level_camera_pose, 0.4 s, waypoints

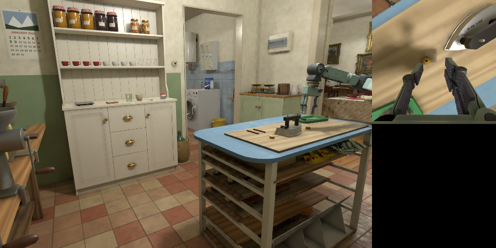R 732 222 1272, -12 99 -8, -99 -12 0, 46. Base. Camera 1129, -1 22 98, 100 3 0
R683556568488599492401488500046 B500500500

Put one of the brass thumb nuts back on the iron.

R686568570500600500402500482046
